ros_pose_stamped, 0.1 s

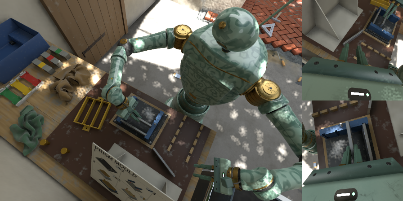R 552 -108 94, -16 59 -79, 96 26 0, 10. L 543 250 193, 42 -60 -68, -82 -57 -1, 24. Base. Camera 674 90 815, -31 -28 -91, -72 70 3
right_pose: {position: {x: 0.5519, y: -0.1080, z: 0.0944}, orientation: {x: -0.575, y: -0.751, z: -0.196, w: 0.259}}
right_gripper: {position: 0.0098}
left_pose: {position: {x: 0.5434, y: 0.2498, z: 0.1929}, orientation: {x: 0.812, y: -0.427, z: 0.353, w: 0.181}}
left_gripper: {position: 0.0238}
base: {forward: 0.0000, left: 0.0000, turn_left: 0.000}

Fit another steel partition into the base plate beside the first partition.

right_pose: {position: {x: 0.5522, y: -0.1089, z: 0.0818}, orientation: {x: -0.575, y: -0.751, z: -0.197, w: 0.259}}
right_gripper: {position: 0.0000}
left_pose: {position: {x: 0.5430, y: 0.2499, z: 0.1931}, orientation: {x: 0.812, y: -0.427, z: 0.353, w: 0.181}}
